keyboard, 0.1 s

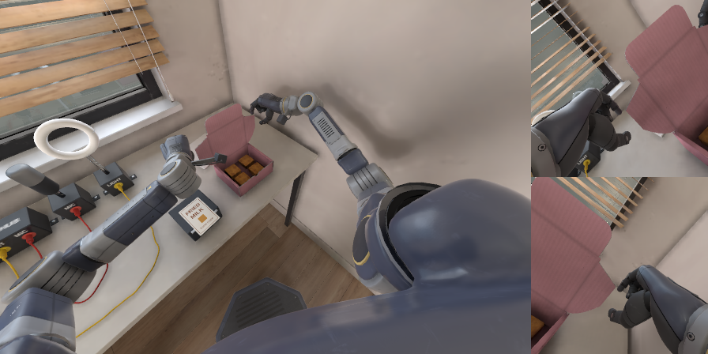R -34 444 634, -45 85 27, -68 -53 51, 23, tips 15 20 124, 15 73 125, 6 44 74, -10 40 66, -21 39 60. L -261 442 422, -23 86 45, 35 51 -79, 23, tips 15 -20 124, 15 -73 125, 6 -43 74, -10 -40 66, -21 -39 60. Base. Camera 606, 0 80 60, 100 0 0

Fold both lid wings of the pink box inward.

R> a6 r1 w4 i1 q2 L> w5 i1 q1 x1
